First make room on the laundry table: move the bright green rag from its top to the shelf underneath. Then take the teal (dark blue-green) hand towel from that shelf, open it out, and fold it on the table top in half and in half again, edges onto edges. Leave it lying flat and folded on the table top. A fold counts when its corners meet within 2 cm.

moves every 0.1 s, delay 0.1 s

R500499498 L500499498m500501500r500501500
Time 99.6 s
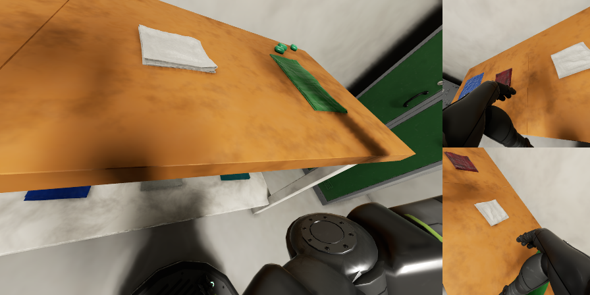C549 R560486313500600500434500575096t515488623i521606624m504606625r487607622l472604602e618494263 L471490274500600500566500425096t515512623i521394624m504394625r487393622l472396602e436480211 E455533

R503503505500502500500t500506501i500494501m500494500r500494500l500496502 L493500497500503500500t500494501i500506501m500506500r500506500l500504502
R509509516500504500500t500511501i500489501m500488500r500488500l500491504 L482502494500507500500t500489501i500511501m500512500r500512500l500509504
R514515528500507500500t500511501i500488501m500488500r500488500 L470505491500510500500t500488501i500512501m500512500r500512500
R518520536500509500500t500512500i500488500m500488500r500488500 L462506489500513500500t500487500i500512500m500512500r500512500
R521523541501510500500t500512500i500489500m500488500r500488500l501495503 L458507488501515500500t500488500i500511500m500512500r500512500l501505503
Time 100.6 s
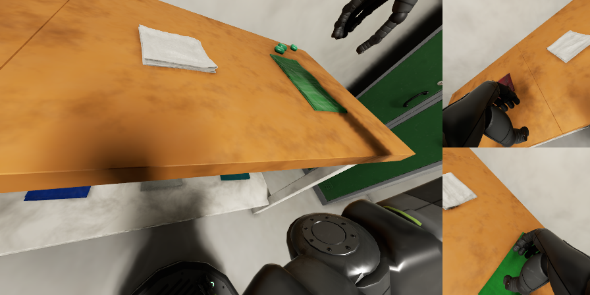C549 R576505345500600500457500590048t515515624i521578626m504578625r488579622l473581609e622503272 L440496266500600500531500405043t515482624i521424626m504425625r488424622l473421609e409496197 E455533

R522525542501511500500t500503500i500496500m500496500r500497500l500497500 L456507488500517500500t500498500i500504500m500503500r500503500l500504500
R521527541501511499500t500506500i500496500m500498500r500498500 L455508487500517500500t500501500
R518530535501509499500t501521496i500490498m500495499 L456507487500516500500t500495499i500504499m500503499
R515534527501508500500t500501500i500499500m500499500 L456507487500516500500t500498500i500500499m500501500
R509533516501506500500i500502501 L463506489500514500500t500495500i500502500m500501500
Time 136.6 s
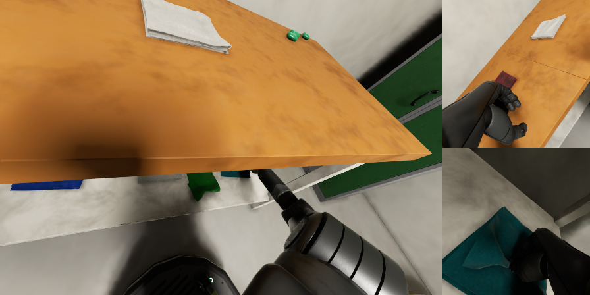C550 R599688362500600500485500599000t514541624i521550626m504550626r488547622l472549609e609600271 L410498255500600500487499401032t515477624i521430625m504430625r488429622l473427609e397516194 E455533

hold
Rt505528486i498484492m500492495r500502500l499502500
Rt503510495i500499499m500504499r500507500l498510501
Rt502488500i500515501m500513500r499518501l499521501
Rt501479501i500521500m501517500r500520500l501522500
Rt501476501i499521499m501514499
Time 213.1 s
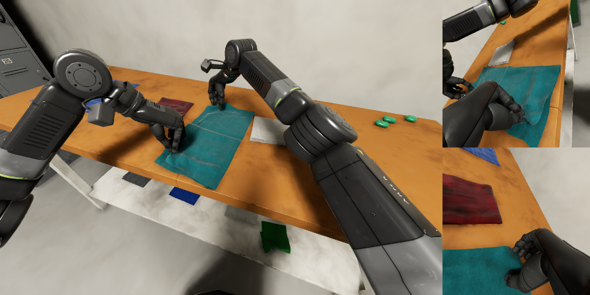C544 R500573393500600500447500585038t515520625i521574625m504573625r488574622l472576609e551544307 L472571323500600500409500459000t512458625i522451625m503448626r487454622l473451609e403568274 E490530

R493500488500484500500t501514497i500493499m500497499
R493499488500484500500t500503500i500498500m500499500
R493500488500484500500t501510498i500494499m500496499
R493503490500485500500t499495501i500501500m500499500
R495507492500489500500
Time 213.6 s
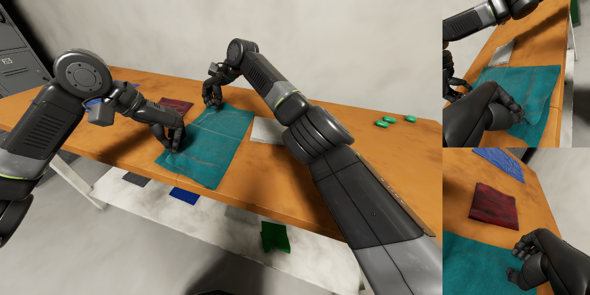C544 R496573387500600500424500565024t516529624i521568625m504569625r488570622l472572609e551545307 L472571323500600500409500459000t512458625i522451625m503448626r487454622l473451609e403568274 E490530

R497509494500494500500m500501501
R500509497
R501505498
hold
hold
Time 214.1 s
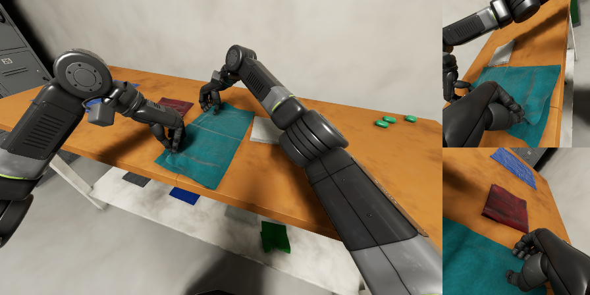C544 R494577386500600500417500556029t515525624i521569625m504569625r488570622l472572609e550547307 L472571323500600500409500459000t512458625i522451625m503448626r487454622l473451609e403568274 E490530

hold
R501500498
hold
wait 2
Rt500504500i500497500m500495499r500495500l501495500
hold
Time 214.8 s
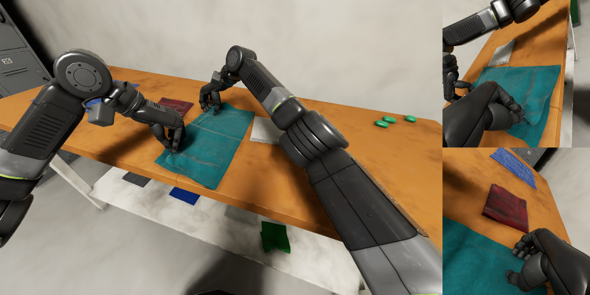C544 R494577386500600500417500556029t515525624i521569625m504569625r488570622l472572609e550548307 L472571323500600500409500459000t512458625i522451625m503448626r487454622l473451609e403568274 E490530

R501500498t500504500i500496500m500495500r500495500l500495500
Rt500504500i500496500m500496500r500495500l500495500
Rm500496500r500495500l500495500
Rt500503500i500496500m500495500r500495500l500495500
Rt500504500i500496500m500496500r500495500l500495500
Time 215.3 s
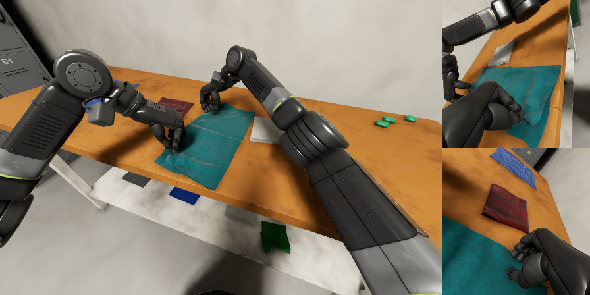C544 R494578386500600500418500557017t515531624i521563625m504562625r488561622l472563609e551548307 L472571323500600500409500459000t512458625i522451625m503448626r487454622l473451609e403568274 E490530

Rt500504500i500496500m500496500r500495500l500495500
Rt500504500i500496500m500495500r500495500l500495500
Rt500504500i500496500r500494500l500495500
Rt500504500i500496500m500495500r500494500l500495500
Rt500505500i500496500m500495500r500494500l500494500
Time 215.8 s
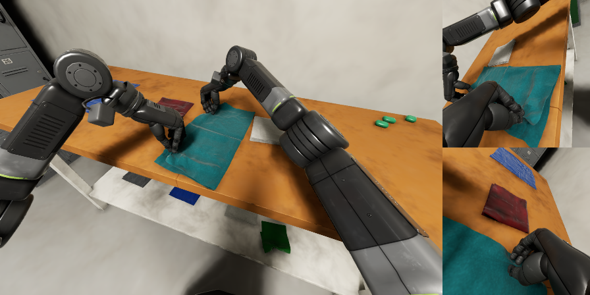C544 R494578386500600500418500557006t515535624i521557625m504555625r488554622l472556609e551548307 L472571323500600500409500459000t512458625i522451625m503448626r487454622l473451609e403568274 E490530

Rt500505500i500495500m500495500r500494500l500494500
Rt500506500i500495500m500495500
Rt500507500i500495500m500494500
R501499498t500508499i500494499
Rt501506498i500496499m500498499
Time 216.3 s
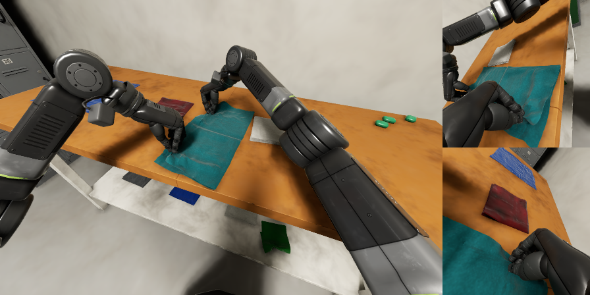C544 R494577386500600500417500556000t514538626i521552626m504550627r488547622l472549609e550548308 L472571323500600500409500459000t512458625i522451625m503448626r487454622l473451609e403568274 E490530

R501500499t502519494i499491497m501494497
Rt503531488i498485494m501490495
Rt505539482i498480491m501488494
R501499498t505539481m501488493
hold
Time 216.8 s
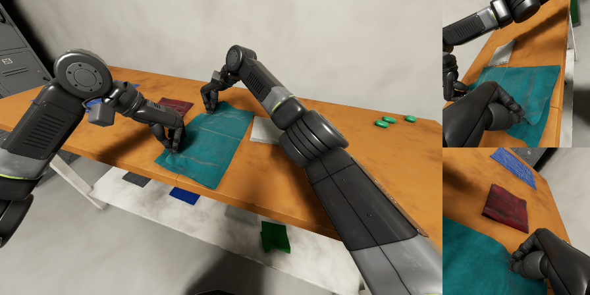C544 R494577386500600500417500556000t514540626i520551626m503547626r488547622l472549609e550547307 L472571323500600500409500459000t512458625i522451625m503448626r487454622l473451609e403568274 E490530

hold
Rm502491495
hold
Rt505537482
hold
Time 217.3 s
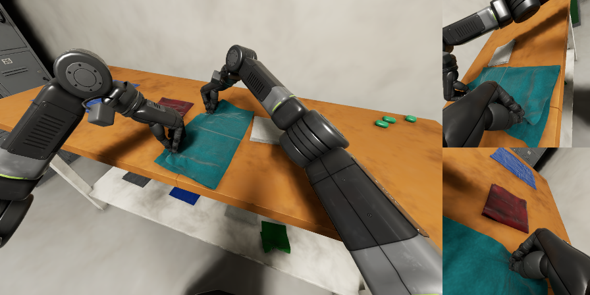C544 R494577386500600500417500556000t514541626i520552626m503546625r488546622l472549609e550547307 L472571323500600500409500459000t512458625i522451625m503448626r487454622l473451609e403568274 E490530

hold
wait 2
R504491497
R507483496
R509479496
R508482496
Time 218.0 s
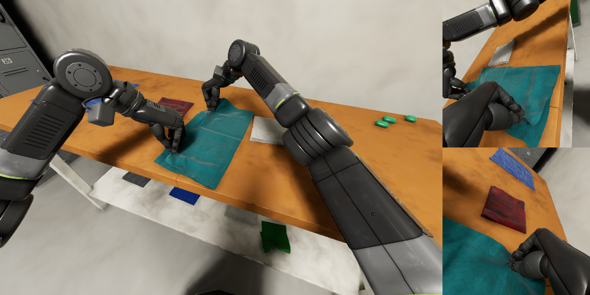C544 R496573385500600500417500556000t514541625i520552626m503546625r488546622l472549609e552546307 L472571323500600500409500459000t512458625i522451625m503448626r487454622l473451609e403568274 E490530

R505489496
hold
hold
hold
hold
hold
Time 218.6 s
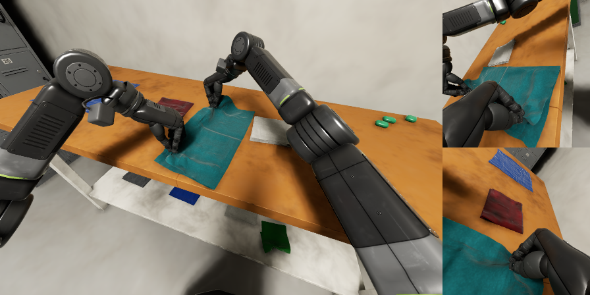C544 R497570384500600500418500557000t514541625i520552626m503546625r488546622l472549609e553544307 L472571323500600500409500459000t512458625i522451625m503448626r487454622l473451609e403568274 E490530

R507489496 L505488496501500498500
R513478494 L510477493502501496500
R519469492 L516468491503501495500
R523469490 L519467490503501494500
R526471489500499500500 L523469489503502493500
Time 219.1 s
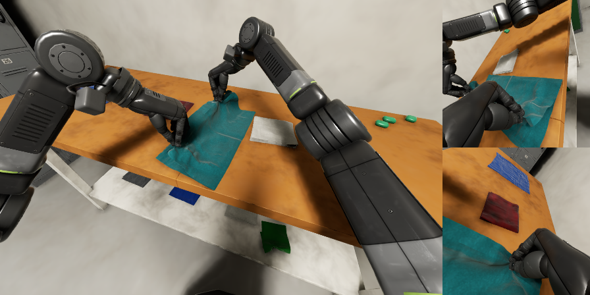C544 R503560382500600500418500557000t514541625i520552626m503546625r488546622l472549609e557541307 L477561321506600503409507460000t512458625i522451625m503448626r487454622l473451609e404565275 E490530

R528473489 L526471488503502493500
R530475488 L528474487503502493500
R531478488 L528478487503502493500
R527482489 L525482488502502494500
R521486491 L520486491502501495500
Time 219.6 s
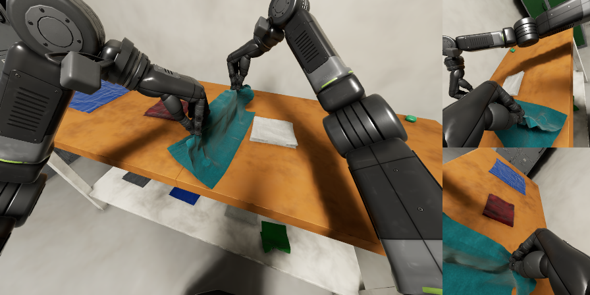C544 R518548377500600500417500556000t514541625i520552626m503546625r488546622l472549609e569538306 L491548315519598508409520464000t512458625i522451625m503448626r487453622l473451609e411560280 E490530

R511491494 L511491495
hold
Re500496499 L499499499
hold
hold
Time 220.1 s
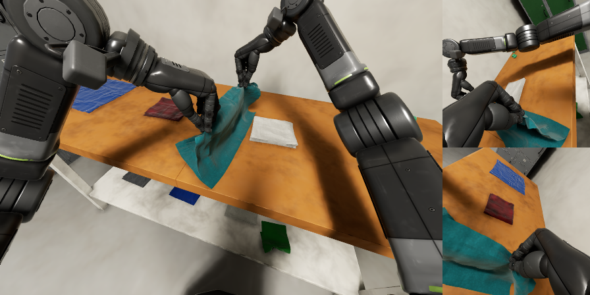C544 R522545375500600500417500556000t514541625i520552626m503546625r488546622l472549609e573537305 L495545314522597509409524465000t512458625i522451625m503448626r487453622l473451609e413559281 E490530

R500499498 L500499498
hold
hold
L499499499
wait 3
R497504498 L512500497500504500500
R494510497 L525501496500508499500
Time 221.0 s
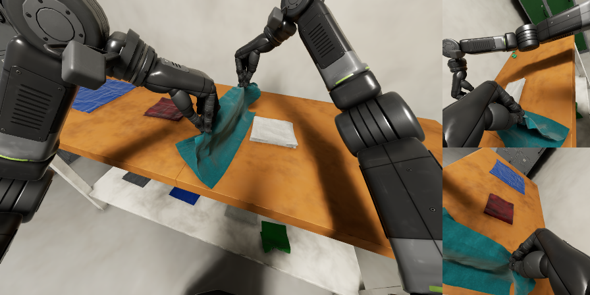C544 R522545375500600500417500556000t514541625i520552626m503546625r488546622l472549609e574536305 L496545313522597509409524465000t512458625i522451625m503448626r487454622l473451609e413559281 E490530

R493516496 L535502495500511499500e522496509
R492518496 L539504495500512500500e520490508
R491518496 L539509495500512501500e523493508
R491518496500501500500 L537515496500511501500
R491519496 L536520498500511501500
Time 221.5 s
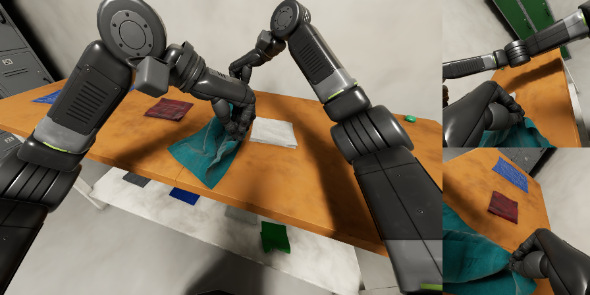C544 R518555374500600500417500556000t514541625i520552626m503546625r488546622l472549609e575543306 L515549311523597504404523484000t512458625i522451625m503448626r487453622l473451609e424557286 E490530

R491518497 L533524499500511502500
R490518497 L529528499501511504500
R490518496 L526530499501510505500
R491518496 L522531499500508506500e517499502
R493516497 L518530500500507506500e510490502
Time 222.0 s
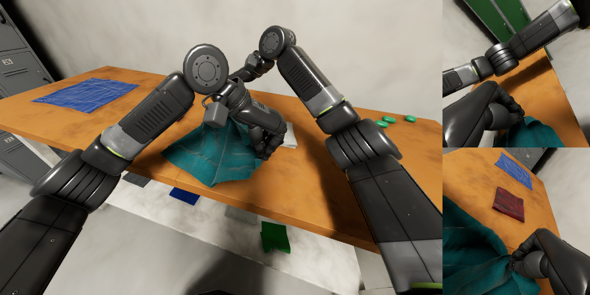C544 R513565373500600500417500556000t514541625i520552626m503546625r488546622l472549609e576550306 L531564311516599499401516503000t512458625i522451625m503447626r487453622l473451609e439561288 E490530

R494512497 L512525500501506506500e506487502
R495509497 L508519499501504504500e506490502
L504510499501502502500e503494501
R498500498
hold
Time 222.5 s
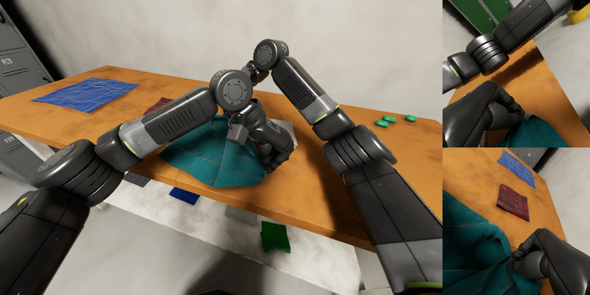C544 R511570372500600500417500556000t514541625i520552626m503546625r488546622l472549609e577554306 L536574311508600499401508511000t512458625i522451625m503447626r487453622l473451609e442556289 E490530

hold
L499499499
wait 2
R499498499
L499499499
hold
R499499499
hold
Rt504532485i499483492m502495496r499503500l500502500 Lt507468485i497515493m502509495r500497500l499498500
Rt502513494i500496497m501505499r499511501l499509501 Lt505488494i499500499m501498498r500493500l497490501
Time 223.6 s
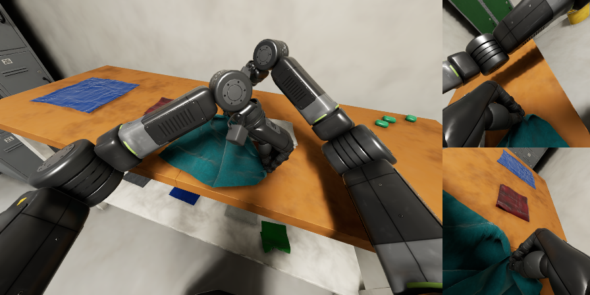C544 R511570372500600500417500556000t514541625i520552626m503546625r488546622l472549609e577554306 L536574312508600499401508511000t512458625i522451625m503447626r487453622l473451609e442556289 E490530

Rt500490499i499511500m501519501r499521501l499519501 Lt503510499i499484501m501491498r499484500l498482501
Rt501480501i498520501m501517500r499520500l500521500 Lt503518500i498480500m500485500r500482500l501483500
Rt502479502m500514500r501514499l501514499 Lt504523500i498482500m500485500l502487499
Rt500485501i500510500m501510500 Lt501514500i499489499m500490500r501491500
Rt500493500i499504499m501506500l501503499 Lt500505500i500496500m500497500r500494500l500495499
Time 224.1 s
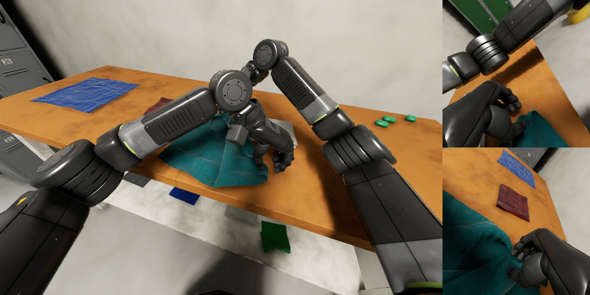C544 R511570372500600500417500556023t515528625i522568626m503566625r487569622l472571610e577554306 L536574312508600499401508511029t516475624i521431626m504431625r487434622l472431610e442556289 E490530

Li501500500l500497500
hold
hold
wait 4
R499489499 L499486499e499484500
R499479498 L497473500e497467500
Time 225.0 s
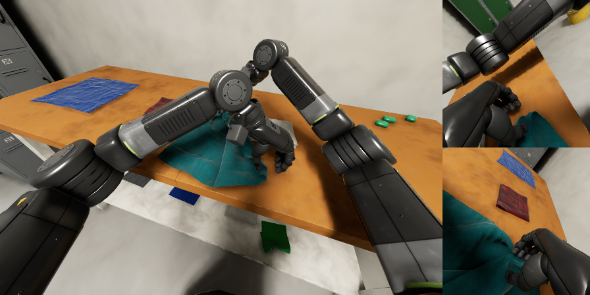C544 R511570372500600500417500556032t515524624i521570625m504571625r488571622l473573609e577554306 L536574311508600499401508511032t515477625i521430625m504430625r487429622l472427609e442556289 E490530

R500469496 L491464501500499500500e493462498
R503468493 L483465502500497501500
R507473488 L470477506500494501500
R512485482 L460492508499493501500
R516494477 L455500510499492502500
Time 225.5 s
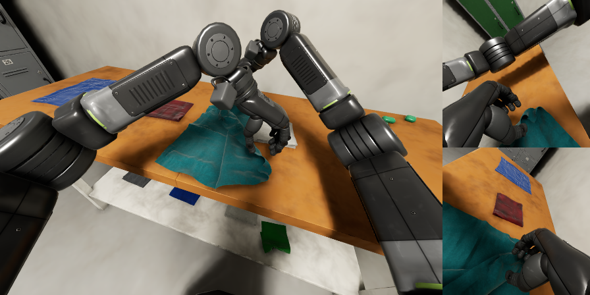C544 R513557369500600500417500556032t515524624i521570625m504571625r488571622l472573609e576547306 L527560314507600500400507505032t515477625i521430625m504430625r487429622l472427609e436542288 E490530

R519499473 L455501510500492502500e464500491
R520501471 L455501509500492502500e467504491
R520501470 L454500509500492502500e469507490
R519501471 L454501509500492503500
R519501471e528505486 L454501510500491503500
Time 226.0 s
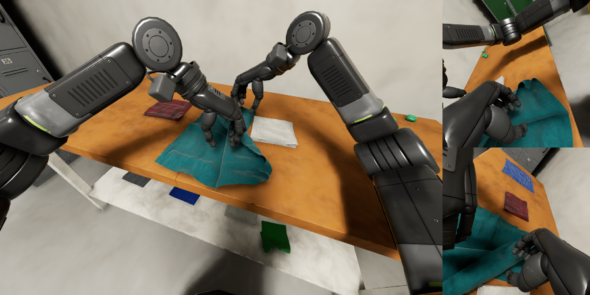C544 R524557355500600500418500557032t515524624i521570625m504571625r488571622l473573609e591551301 L503560320504600500401504490032t515477625i521430625m504430625r487429622l472427609e418544283 E490530

R519501473 L457501509499492502500
R517500475500499500500 L461501508500493501500
R514500479 L468501507500494502500
R510501484 L475500505500496502500
R505500491 L486499502500498501500
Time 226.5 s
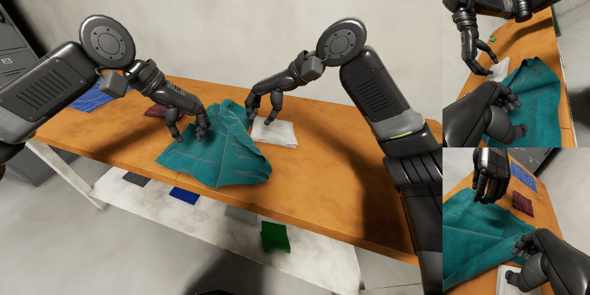C544 R533558342500600501417499556032t515524624i521570625m504571625r488571622l473573609e604554294 L483561324500600500403500477032t515477625i521430625m504430625r487429622l472427609e405545277 E490530

L495499500
hold
hold
R500498499
hold
hold
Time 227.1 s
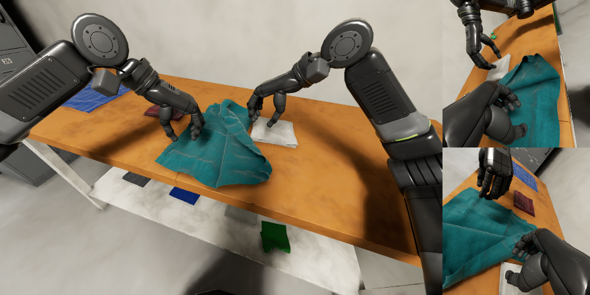C544 R534558341500600500417500556032t515524624i521570625m504571625r488571622l473573609e606554293 L480561325500600500403500476032t515477625i521430625m504430625r487429622l472427609e404545276 E490530

R500498499
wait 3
Re501496499
Re505489496
Re508484494
Re508483494
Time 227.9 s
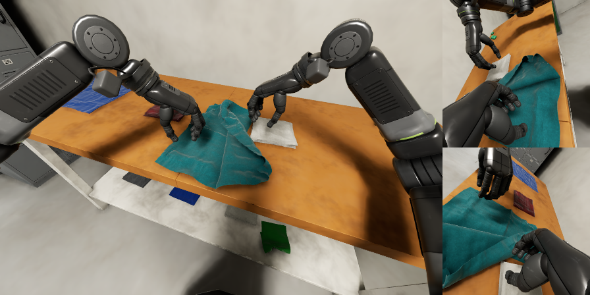C544 R534558341500600500417500556032t515524624i521570625m504571625r488571622l473573609e607553292 L480562325500600500403500476032t515477625i521430625m504430625r487429622l472427609e404546276 E490530

Re507484494
hold
hold
hold
hold
R497500486500499500500t500497500i500503500m500503500r500503500l500503500 L494502498500497500500
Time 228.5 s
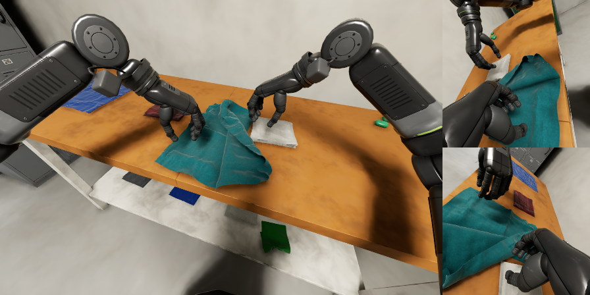C544 R534558341500600500417500556032t515524624i521570625m504571625r488571622l473573609e610546289 L480561325500600500403500476032t515477625i521430625m504430625r487429622l472427609e404545276 E490530

R495502472500497500500t500491500i500508500m500508500r500509500l500508500 L488506497500494500500
R493502462500495499500t500486500i500514500m500513500r500512500l500512500 L482508496500493500500
R492503459500495499500t500483500i500517500m500516500r500517500l500515500e511499490 L481509496500492499500
R492505458500495500500t500482500i500518500m500517500r500517500l500515498 L481510497500492499500
R492509459499495500500t500486500i500513500m500513500r500514500l500511497 L482512497500492500500
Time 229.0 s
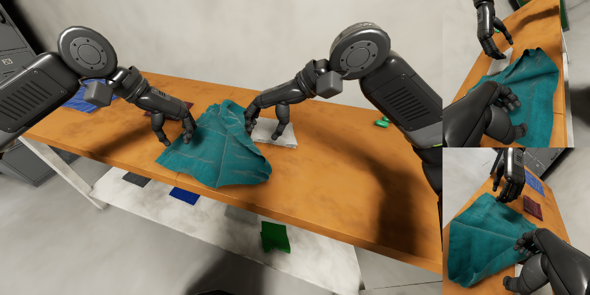C544 R531559328500600501414500551058t515511625i521584625m504584625r488583622l472586609e614547286 L474565324500600500406500467032t515477625i521430625m504430625r487429622l472427609e398548272 E490530

R494516465499496500500 L486514497500493500500
R495522474i500502500l500503499 L490515498501495500500e490505491
R497523485 L494514499
R499518493 L498510499
R500510498 L500506499
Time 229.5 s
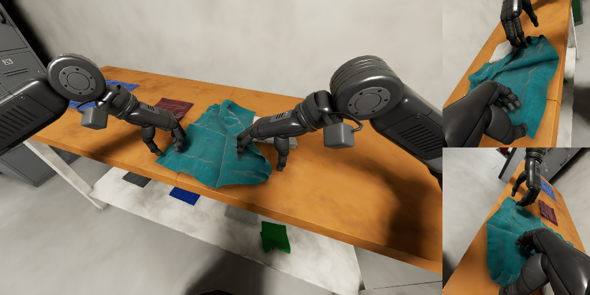C544 R528569312500600500411500546085t515497625i521597625m504596625r488597622l472597606e619550281 L468573324500600500410500457032t515477625i521430625m504430625r487429622l472427609e391552267 E490530

hold
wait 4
R499499499
R499500499
hold
hold
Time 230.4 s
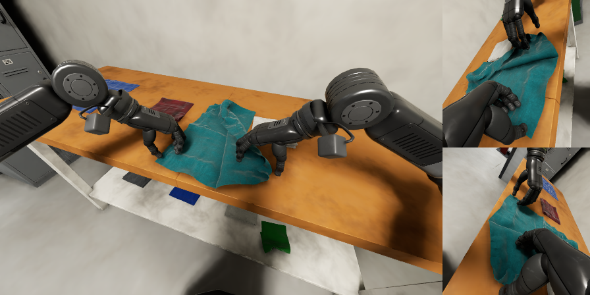C544 R528572312500600500411500546085t515497625i521597625m504596625r488597622l472598606e620551280 L468575324500600500410500457032t515477625i521430625m504430625r487429622l472427609e391553267 E490530

hold
R504504499t500505500i500494500m500495500r500496500l500497501 L500502499
R508509500500499500500t500510500i500488500m500489500r500490500l500492503 L500506499
R510511499t500511500i500489500m500489500r500489500 L500507499499500500500
R510509498t500504500i500495500m500495500r500496500l500493502 L500505499
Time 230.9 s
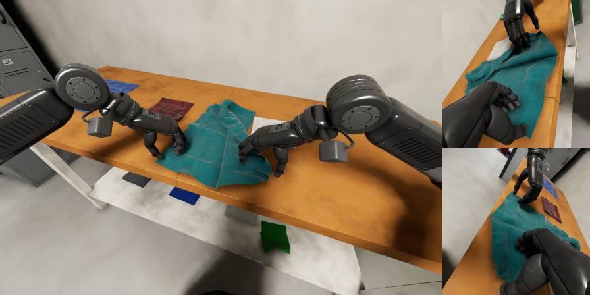C544 R531575312500600500411500546070t515503625i521588625m504589625r488591622l472593608e621552279 L468576324500600500410500457032t515477625i521430625m504430625r487429622l472427609e391553267 E490530

R506505499t500503500i500498500m500497500r500496500 L500503499
Rt500501500i500498500m500499500r500495500l500495500
R499499499t500509500i500494500m500497500r500493500l500494500
Rt500502500i500499500m500499500r500500499l500501500
Rt500506500i500496500m500497500r500497500l500498500
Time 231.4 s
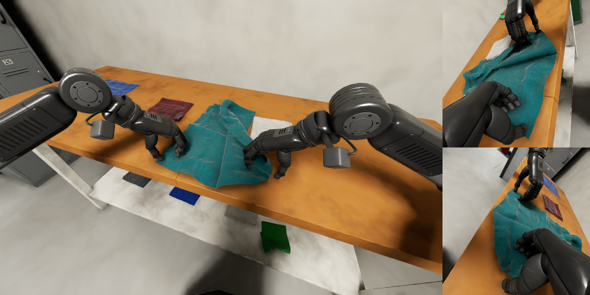C544 R533577312500600500411500546057t515511625i521582625m504584625r488582622l472583609e623554276 L468578324500600499410500457032t515477625i521430625m504430625r487429622l472427609e391554267 E490530

Rt500498500i500503500m500501500r500503500l501503500
L500500499
Rl500503500 L500501499t499499500
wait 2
Lt500496500i500503500m500503500r500504500l500503500
Lt500494500i500505500m500505500r500506500l500505500
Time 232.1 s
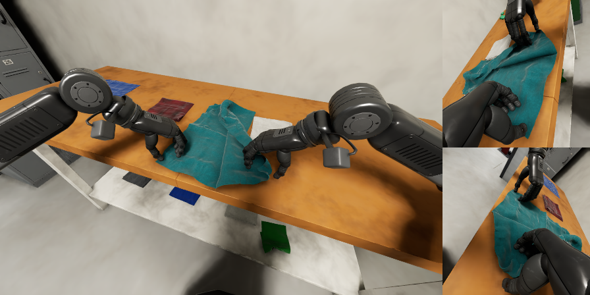C544 R533577312500600500411500546059t515510625i521584625m504585625r488585622l472587609e623554276 L468578324500600499410500457031t515477625i521430625m504430625r487429622l472427609e391554267 E490530

Li500505500m500505500l500505500
Lt500495500i500505500m500505500r500506500l500505500
Lt500495500i500505500m500505500r500506500l500506500
Lt500495500i500505500m500505500r500506500l501506500
Lt500495500i500506500m500505500r500506500l501506500
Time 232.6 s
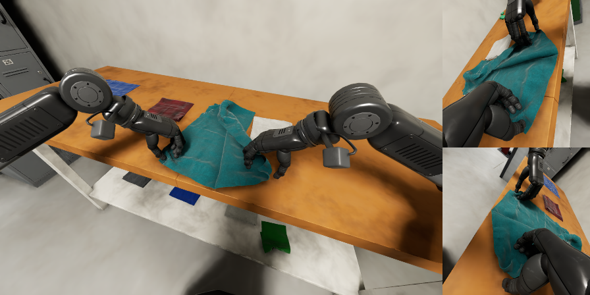C544 R533577312500600500411500546059t515510625i521584625m504585625r488585622l472587609e623554276 L468578324500600499410500457017t515469625i521438626m504437625r487438622l472435609e391554267 E490530

Lt500495500i500506500m500505500r500506500l500506500
Lt500495500i500506500m500505500r500506500l500506500
Lt500495500i500506500m500506500r500506500l500506500
Lt500495500i500506500m500506500r500506499l500506500
Lt500494500i500507499m500506500r500506499l500506500
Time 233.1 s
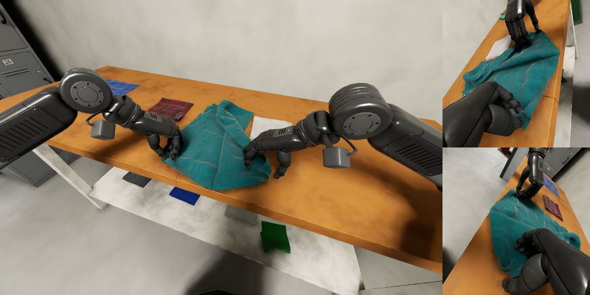C544 R533577312500600500411500546059t515510625i521584625m504585625r488585622l472587609e623554276 L468578324500600500410500457002t515462625i521446626m504445626r487448622l472445610e391554267 E490530

Lt501493499i500507498m500506499l500506500
L499502499t501493499m500506499r500503500
Lt502485495i498510497m500504498
Lt503473488i497516493m500507496
Lt505464481i497522490m501510494
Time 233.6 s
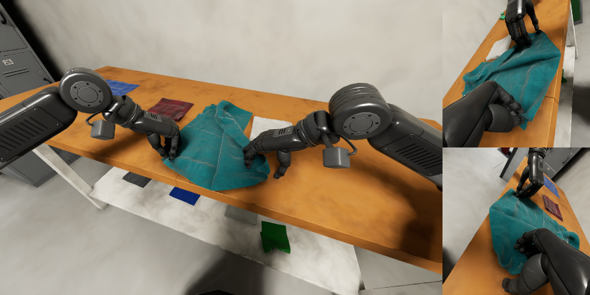C544 R533577312500600500411500546059t515510625i521584625m504585625r488585622l472587609e623554276 L468578324500600500410500457000t514461626i522448626m504449626r487453621l472451610e391554267 E490530

hold
Lt506464482m501509495
hold
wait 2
R504500497t500504500i500495500m500495500r500495500l500495500 Li498521490
R509501495t500508499i500496500m500498499r500494500l500494500
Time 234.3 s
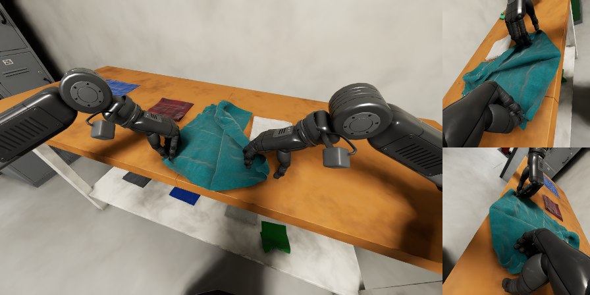C544 R533577312500600500411500546059t515510625i521584625m504585625r488585622l472587609e623554276 L468578324500600500410500457000t514461625i520449626m503450626r487453621l472452610e391554267 E490530

R511501494t500501500i500498500m500498500r500498500l500499500
R512499494t500503500i500497500m500498500r500497500l500497500
R512498494t501512498i500492499m500494499r500495500l500494500
R511499494t500502500i500499500m499500500r500498500l500497500
R511499495t500497500m499500500r500501500l500502500
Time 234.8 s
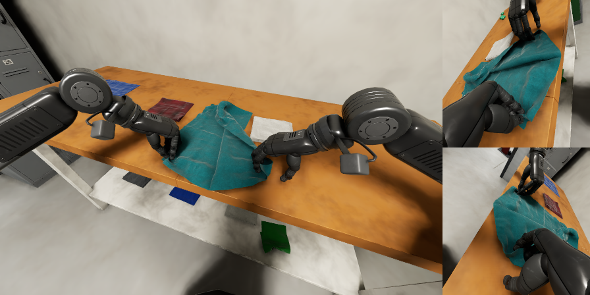C544 R538577310500600500411500546046t515517624i521578625m505580625r488578622l472580609e628553270 L468578324500600500410500457000t514460625i522449626m503450626r487453621l472452610e391554267 E490530

R510499495m500501501
R506499497
hold
hold
hold
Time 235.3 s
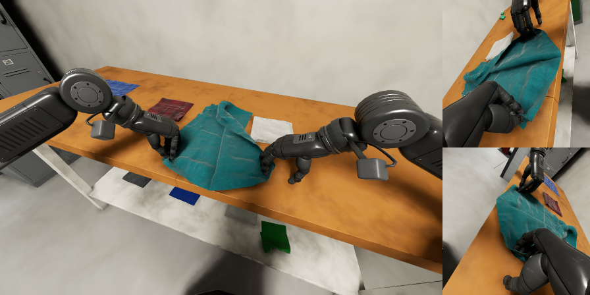C544 R542577308500600500411500546050t515514624i521579625m504579626r488579622l472582609e630553265 L468578324500600500410500457000t514460625i522449626m503450626r487453621l472452610e391554267 E490530

R503499498t500504500i500497500m500497500r500497500l500498500
R507499497i500498500m500499500r500494500l500494500
R509499497t501515498i500493499m500496499l500494500
R508499497501501500500t500502500i500497500m500497500r500498500l500497500
R505499498t500509498i500494499m500496499r500496500l500496500
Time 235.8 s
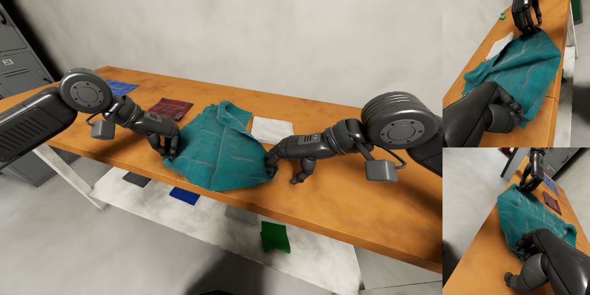C544 R545577307500600500411500546037t516523624i521575625m504576625r488574622l472576609e632553262 L468578324500600500410500457000t514460625i522449626m503450626r487453621l472452610e391554267 E490530

R501499499500500500500t499495501i500500501m500499501r500501500l500501500
Ri500501500
hold
Rm500500499
Rm500500499
